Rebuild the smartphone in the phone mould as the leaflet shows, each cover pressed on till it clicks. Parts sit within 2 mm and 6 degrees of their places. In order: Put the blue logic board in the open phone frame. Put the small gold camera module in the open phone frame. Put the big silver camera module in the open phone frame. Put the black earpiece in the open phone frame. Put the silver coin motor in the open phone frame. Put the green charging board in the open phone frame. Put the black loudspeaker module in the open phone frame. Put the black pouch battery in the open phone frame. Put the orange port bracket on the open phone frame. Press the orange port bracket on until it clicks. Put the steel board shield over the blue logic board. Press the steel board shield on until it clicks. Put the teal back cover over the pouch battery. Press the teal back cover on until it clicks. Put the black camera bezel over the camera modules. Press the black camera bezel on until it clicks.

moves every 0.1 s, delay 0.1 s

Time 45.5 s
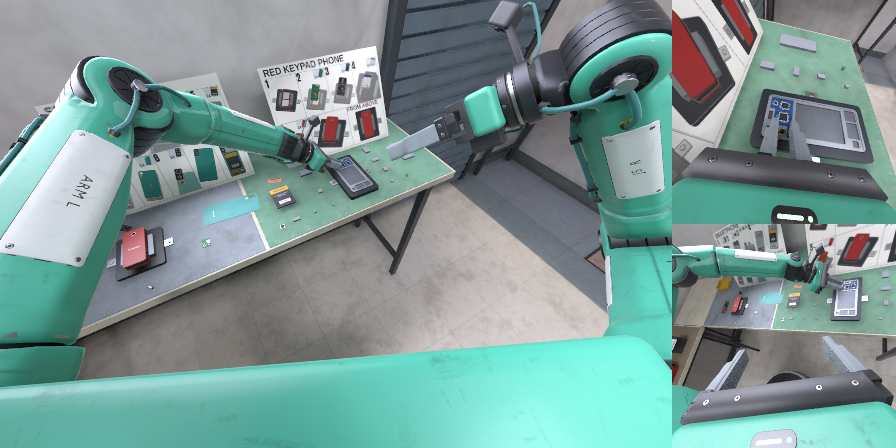C552 R527558335432566531562530572110e630585306 L500629418570560538548498412016e426540331

L498499501
L498499501
L498499501
hold
hold
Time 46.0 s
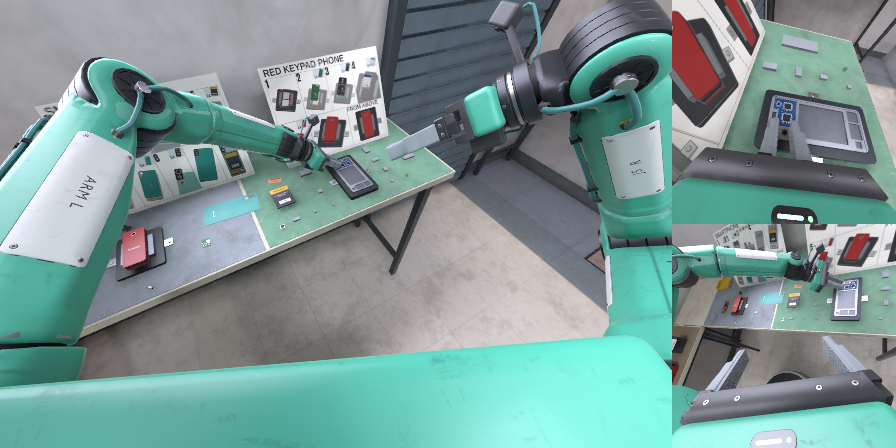C552 R527558335432566531562530572110e630585306 L499628419570560537548498412016e426541331

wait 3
L503490490500500500511
L508482480
L511479469
L509481460500501500500
L496486456500502501500e470482490
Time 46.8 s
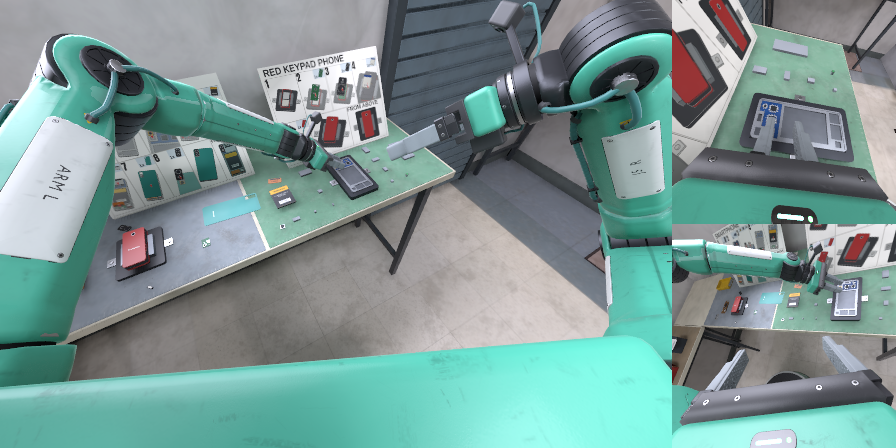C552 R527558335432566531562530572110e630585306 L503622410570560538548498412027e420530328

L481491455500503501500
L470495458500504500500
L466498460499504501500
L465499462499504501500
L464500462499504501500
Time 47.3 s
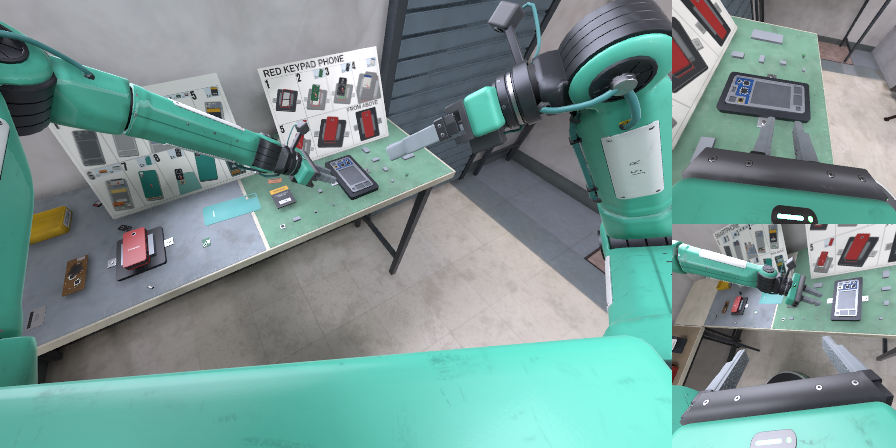C552 R527558335432566531562530572110e631585306 L493618389571562534544499410027e402525322

L462501463500504501500
L462501463500504501500
L463501463499504501500
L464503463499504501500e470496476
L466509465499504501500e468506477
